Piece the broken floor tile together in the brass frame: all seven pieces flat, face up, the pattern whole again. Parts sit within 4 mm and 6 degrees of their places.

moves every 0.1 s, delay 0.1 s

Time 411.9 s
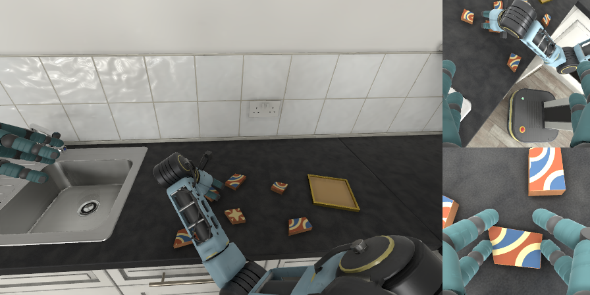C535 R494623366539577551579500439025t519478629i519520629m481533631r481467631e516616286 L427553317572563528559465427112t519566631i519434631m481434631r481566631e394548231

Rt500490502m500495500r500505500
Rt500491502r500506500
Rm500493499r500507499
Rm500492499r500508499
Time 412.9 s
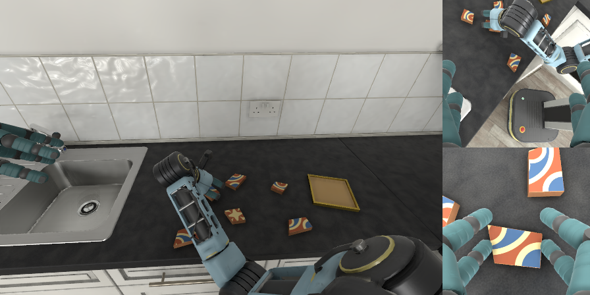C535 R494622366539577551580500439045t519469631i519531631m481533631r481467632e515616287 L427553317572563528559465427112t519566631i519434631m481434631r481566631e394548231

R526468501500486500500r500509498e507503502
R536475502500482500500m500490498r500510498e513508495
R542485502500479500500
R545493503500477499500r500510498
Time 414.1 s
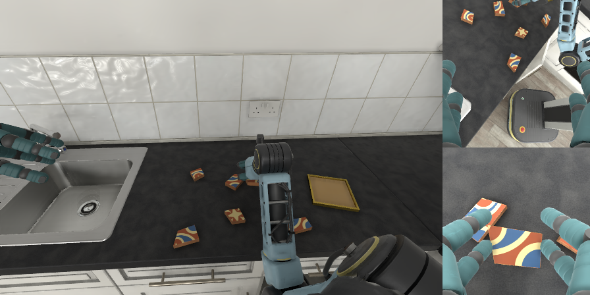C535 R530611370497577563600500505046t519469631i519531631m481533631r481467631e537624283 L426553317572563528559465427112t519566631i519434631m481434631r481566631e393548231

R545498501500476500500
R544498501500476500500m500486497r500514497
R544499501500476500500e532494512
R544499502501477500500e542491510
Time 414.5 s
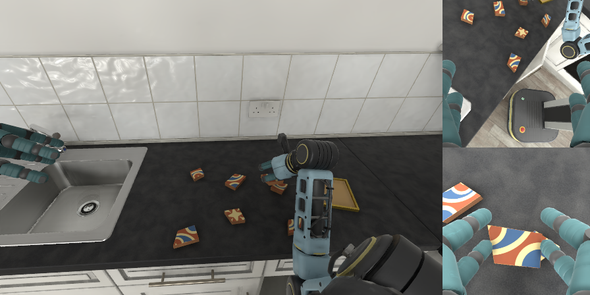C535 R545610370479578560594500534046t519469631i519531631m481533631r481467631e549624286 L426553317572563528559465427112t519566631i519434631m481434631r481566631e393548231

R544499502501477500500m500485497e553487507
R545498501500477500500r500515497e558483504
R544498501500476500500e559478502
R544498501500476500500e557473501
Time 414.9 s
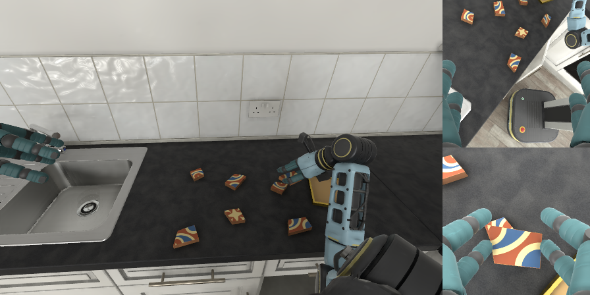C535 R560611371463577551581500559046t519469631i519531631m481533631r481467631e565620289 L426553317572563528559465427112t519566631i519434631m481434631r481566631e393548231

R544498501501476500500m500484497r500516497e554469500
R544498500501476500500e550465501
R544498500501476500500e547461503
R544498501500477500500r500517497e542457507
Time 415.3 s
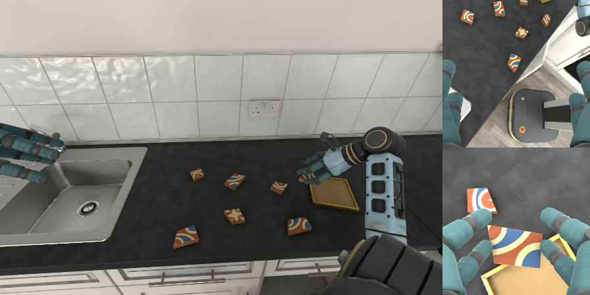C535 R575611372450577538561500579046t519469631i519531631m481533631r481467631e584610289 L426553317572563528559465427112t519566631i519434631m481434631r481566631e393548231

R544498501500477500500m500483497e537453510
R544501501500477500500e531450514
R544507501501477500500r500518497e524449518
R540513501501479499500m500482497e516451523
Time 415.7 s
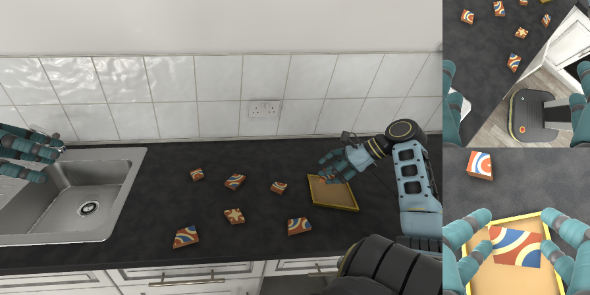C535 R590611372440577522536501593046t519469631i519531631m481533631r481467631e597594292 L426553317572563528559465427112t519566631i519434631m481434631r481566631e393548231

R534517500501482499500m500482496r500518496
R526516499500487498500r500518496
R516512498
R508507498500497499500m500481496r500519496
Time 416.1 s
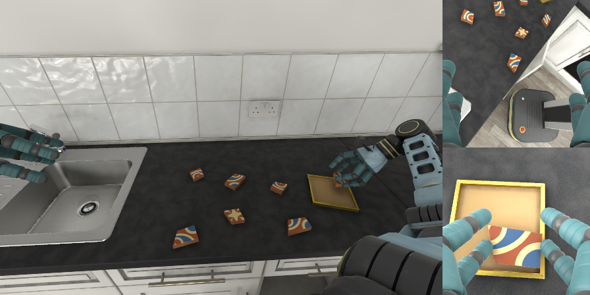C535 R602616372436576509513500599046t519469631i519531631m481533631r481467631e601580300 L426554317572563528559466427112t519566631i519434631m481434631r481566631e393548231

hold
hold
Rm500480496
Rr500520495
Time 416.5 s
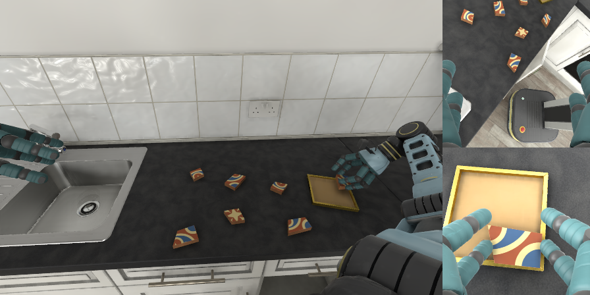C535 R604618372436577507511500599046t519469631i519531631m481533631r481467631e600578302 L426554317572563528559465427112t519566631i519434631m481434631r481566631e393548231

Rm500480495
hold
Rm500479495
R499499498r500521495
R498498498
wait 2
Rm500478495
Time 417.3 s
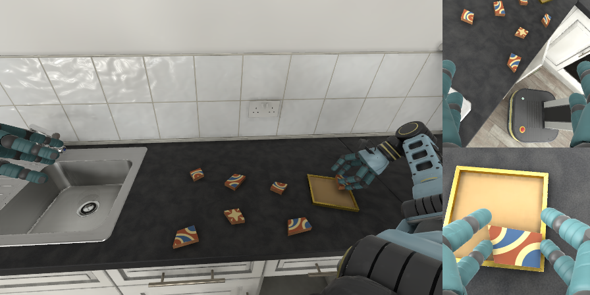C535 R603618372436577507511500599046t519469631i519531631m481533631r481468631e600578302 L426554317572563528559465427112t519566631i519434631m481434631r481566631e393548231

R500499498r500522494
hold
Rt500498500i500502500m500480495r500520495
hold
R499500499500499499500
hold
R499501499
R500502499r500519495
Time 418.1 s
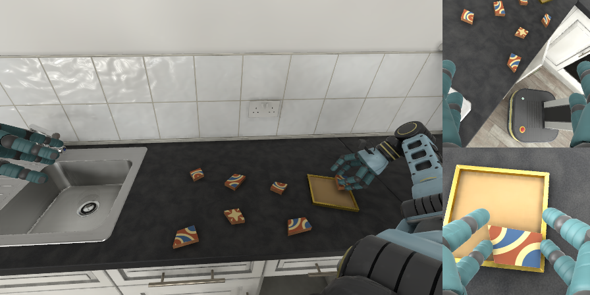C535 R603618372437577506510500599049t519467631i519533631m481533631r481468631e600578302 L426554317572563528559465427112t519566631i519434631m481434631r481566631e393548231

R500504499
R500505498
R500504498m500481495
R500503499r500519495
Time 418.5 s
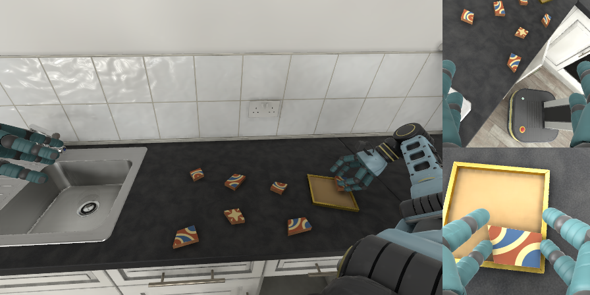C535 R603620372437577506510500600050t519467631i519533631m481532631r481467631e600578302 L426554317572563528559465427112t519566631i519434631m481434631r481566631e393548231

R502502500
hold
hold
hold
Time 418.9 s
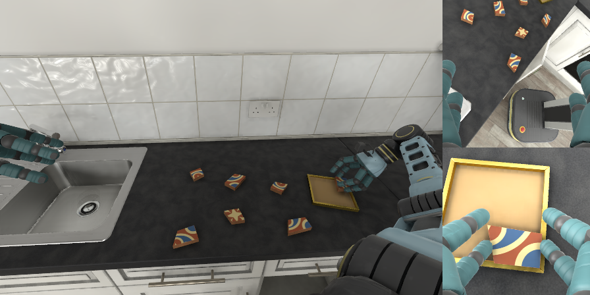C535 R604621373437577506510500600050t519467631i519533631m481532631r481467631e600578303 L426554317572563528559465427112t519566631i519434631m481434631r481566631e393548231

Rt500499500i500501500m500482496r500518496
Rt500492500i500508500m500490498r500510498
Rm500491498r500509498
Rm500493498r500508498
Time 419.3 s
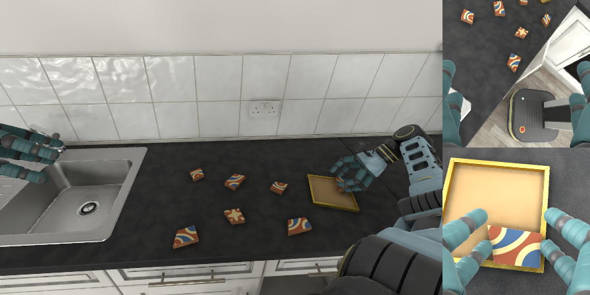C535 R604621373437577506510500600057t519463631i519536631m481533631r481467631e600578303 L426554317572563528559465427112t519566631i519434631m481434631r481566631e393548231

Rm500494499r500506499
Rm500495499r500505499
Rm500496499r500504499
Rm500498499r500502499
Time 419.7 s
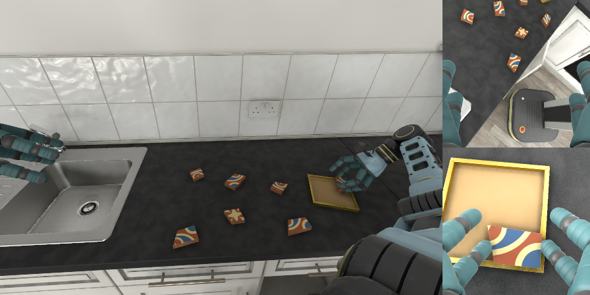C535 R604621373437577506510500600065t519459631i519540631m481533631r481466631e600578303 L426554317572563528559465427112t519566631i519434631m481434631r481566631e393548231

Rm500499500r500501500
Rm500501500r500501500
Rr500499500
Rm500502500r500498500
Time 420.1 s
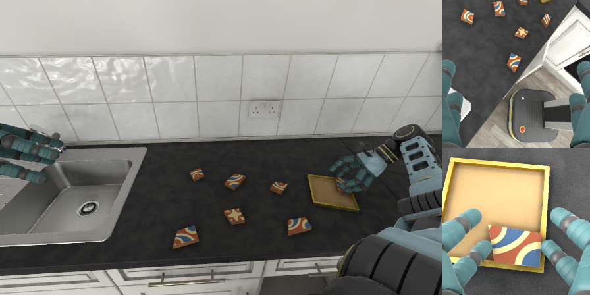C535 R604621373437577506510500600065t519459631i519540631m481535630r481466630e600578303 L426554317572563528559465427112t519566631i519434631m481434631r481566631e393548231

Rm500504501r500496501
Rm500505501r500495501
hold
Rm500503500r500497500
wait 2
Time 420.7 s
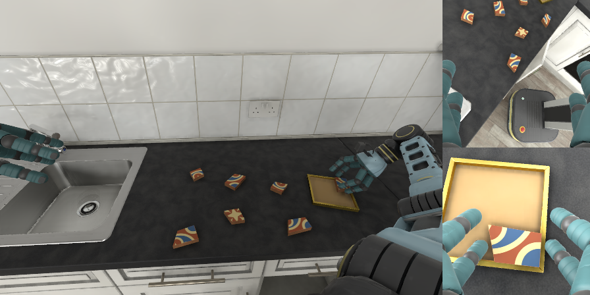C535 R604621373437577506510500600065t519459631i519540631m481540631r481460631e600578303 L426554317572563528559465427112t519566631i519434631m481434631r481566631e393548231

R500496498
R499492498
R496483499501502500500
R492475499501505500500
R484472500500510501500
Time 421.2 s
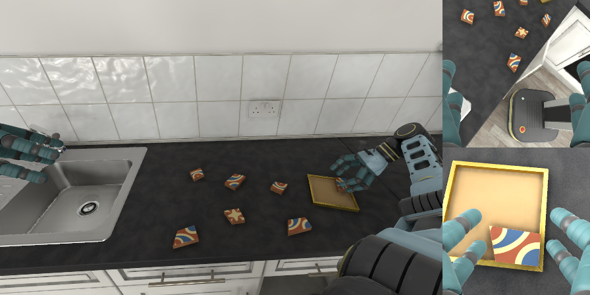C535 R604619373437578507510500599065t519459631i519540631m481540631r481460631e600578303 L426554317572563528559465427112t519566631i519434631m481434631r481566631e393548231

R476475500500515501500
R470483500500519502500
R467490501501522502500
R465496501501523502500
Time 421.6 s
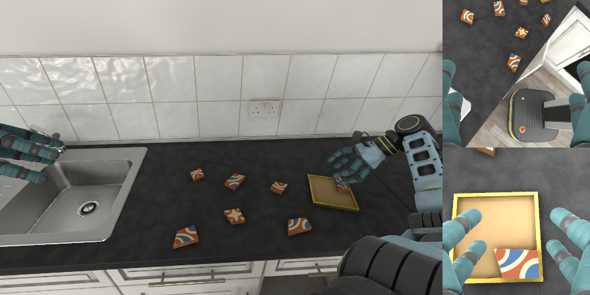C535 R597611374439577516526500597065t519459631i519541631m481540631r481460631e601585296 L426554317572563528559465427112t519566631i519434631m481434631r481566631e393548231

R465498501501524502500e495528474
R464499501501523503500
R464499501501523503500
R464499501502523502500
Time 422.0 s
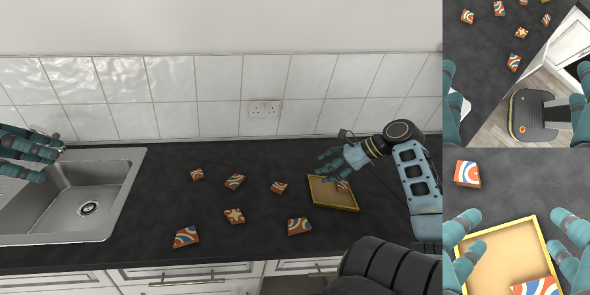C535 R585610375445577533551500586065t519459631i519541631m481540631r481460631e600595287 L426554317572563528559465427112t519566631i519434631m481434631r481566631e393548231

R464499501502523502500
R464499501502523502500
R464499501501523502500
R464499500501523502500
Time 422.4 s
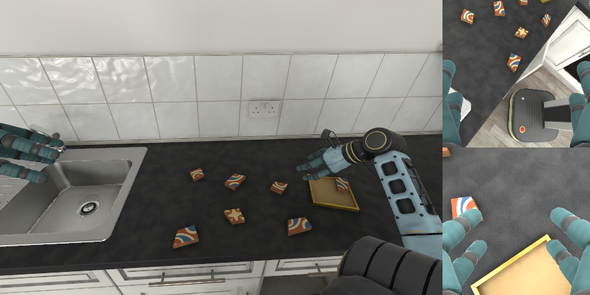C535 R573610376455575549573499568065t519459631i519541631m481540631r481460631e597601280 L426553317572563528559465427112t519566631i519434631m481434631r481566631e393548231

R465499500502523502500
R465498500502523502500
R465498501502523501500e495504504
R464498501502523501500e495502510
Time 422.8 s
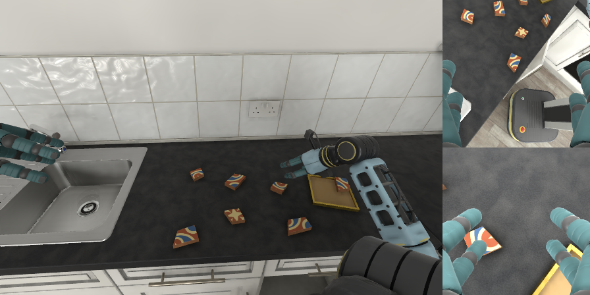C535 R562610377470574560589500546065t519459631i519541631m481540631r481460631e594605278 L426553317572563528559465427112t519566631i519434631m481434631r481566631e393548231

R464499501502523501500e494501516
R464499500502523501500e492501522
R465498500502523501500e490499528
R465498500502523501500e487498534
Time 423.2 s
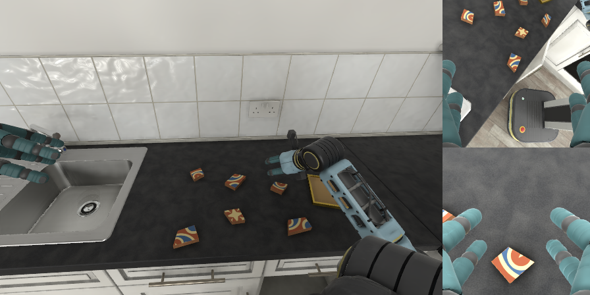C535 R550610378487573567598499520065t519459631i519541631m481540631r481460631e592606283 L426554317572563528559465427112t519566631i519434631m481434631r481566631e393548231

R465498500502523501500e483496539
R465498500502523500500
R466498501502523500500
R466499501502523500500
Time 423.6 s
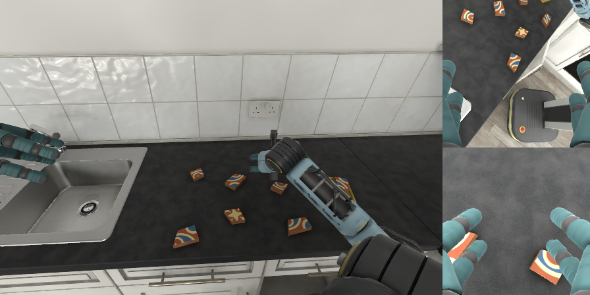C535 R538610379506571570600500492065t519459631i519541631m481540631r481460631e587605295 L426553317572563528559466427112t519566631i519434631m481434631r481566631e393548231

R466500500502523500500
R465503500502523500500
R464505500502522500500
R465509500502521500500e440511514
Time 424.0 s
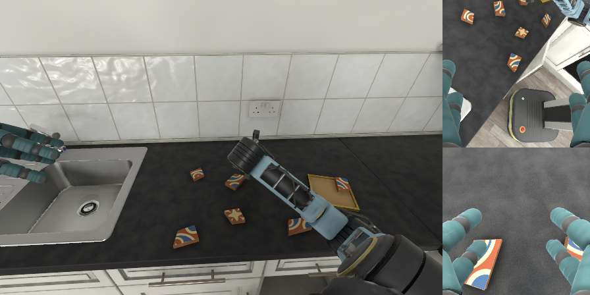C535 R527611379526570567593500464065t519459631i519541631m481540631r481460631e573606308 L426553317572563528559466427112t519566631i519434631m481434631r481566631e393548231

R468511500502518500500e431522496
R477510499501513500500e440522487
R486507497500508500500e458516486
R494504497500504499500
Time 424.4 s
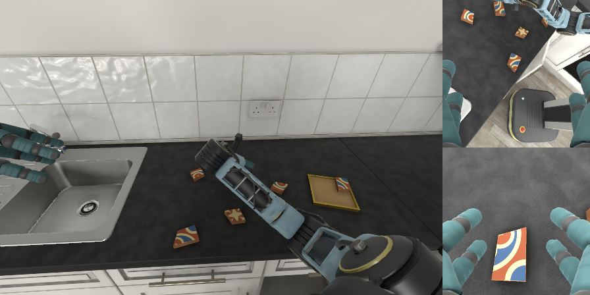C535 R517614380540569561583501444065t519459631i519541631m481540631r481460631e551611309 L426553317572563528559465427112t519566631i519434631m481434631r481566631e393548230

hold
hold
hold
hold
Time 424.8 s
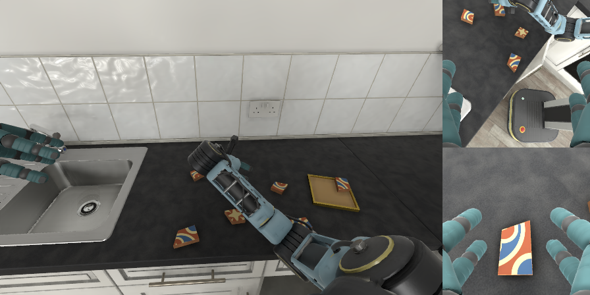C535 R515615379543568559581500441065t519459631i519541631m481540631r481460631e546613307 L427553317572563528559465427112t519566631i519434631m481434631r481566631e393548231

hold
hold
R502500500
hold
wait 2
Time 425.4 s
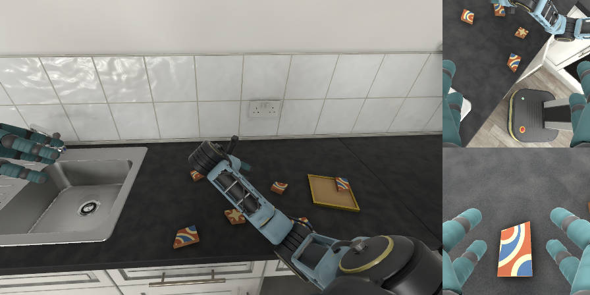C535 R516615380543568559581500441065t519459631i519541631m481540631r481460631e547613307 L427553317572563528559465427112t519566631i519434631m481434631r481566631e393548231

hold
R500504499
R500509500e495505493
R500515500500500501500e492509487
R500518500e490511484
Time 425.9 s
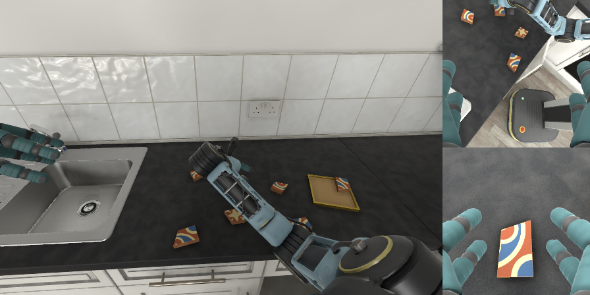C535 R516617380543568559581500441065t519459631i519541631m481540631r481460631e547614306 L427553317572563528559465427112t519566631i519434631m481434631r481566631e393548231

R500516499e491509485
R500513499e492507488
hold
hold
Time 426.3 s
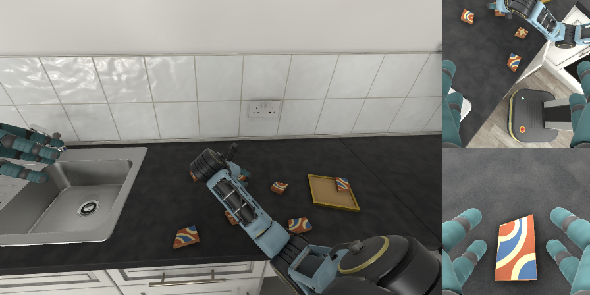C535 R515623380542569559581500441065t519459631i519541631m481540631r481460631e544617301 L427553317572563528559465427112t519566631i519434631m481434631r481566631e393548231

hold
hold
Rt500506500i500494500m500494500r500506500
Rt500512500i500488500m500488500r500512500
Rt500512500m500488500r500512500
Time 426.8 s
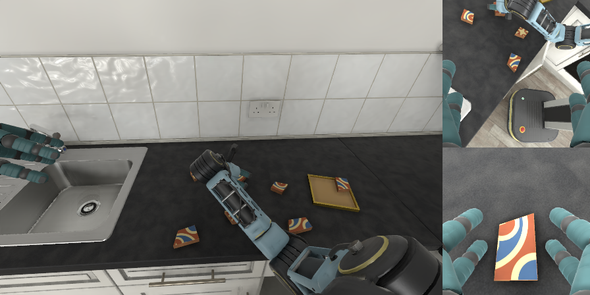C535 R515623380542569559581500441060t519462631i519538631m481538631r481462631e543618300 L427553317572563528559465427112t519566631i519434631m481434631r481566631e393548231

Rt500512500i500488500m500488500r500512500
Rt500504499i500494499m500494499r500506499
Rt500512497i500481495m500481495r500519495
Rt500518493i500471488m500470488r500530488
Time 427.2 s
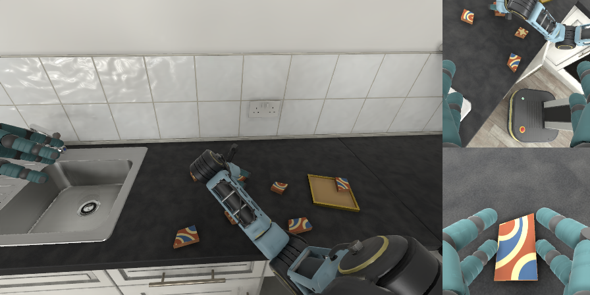C535 R515623380542569559581500441035t519475631i519526631m481528631r481473631e543618300 L427553317572563528559465427112t519566631i519434631m481434631r481566631e393548231

Rt500519493i500472488m500468487r500532487
Rt500508497i500487494m500473490r500527490
Rt500487506i500519508m500497501r500503501
Rm500496501
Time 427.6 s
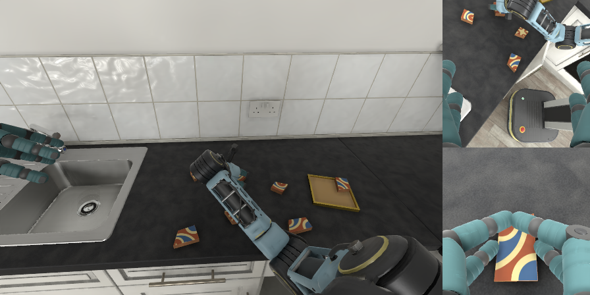C535 R515623380542569559581500441000t519490626i519503623m481526631r481474631e543618300 L427553317572563528559465427112t519566631i519434631m481434631r481566631e393548231

Rr500504500
Rm500494499r500506499
Rm500493499r500507499
Rr500508499
R500498499t500498500i500503500m500494498r500506499
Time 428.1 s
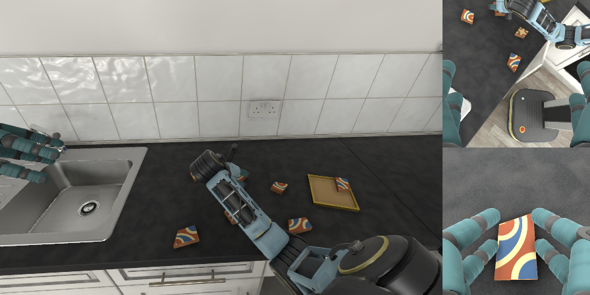C535 R515623380542569559581500441029t519477631i519522631m481527632r481473632e543618300 L427554317572563528559465427112t519566631i519434631m481434631r481566631e393548231

R500495499r500506498e494501499
R504488498t500498500e491502496
R510477497500499500500m500493498r500507498e487502494
R522469494500497500500e489505489
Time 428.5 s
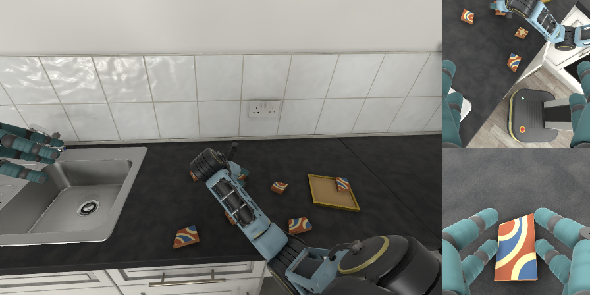C535 R516621380542569559581500441034t519475631i519525631m481527632r481473632e542618300 L426553317572563528559465427112t519566631i519434631m481434631r481566631e393548230

R538468490500495500500e493509481
R553474486500493500500m500492498r500508498e505512476
R563483484501493499500
R567491484501492499500
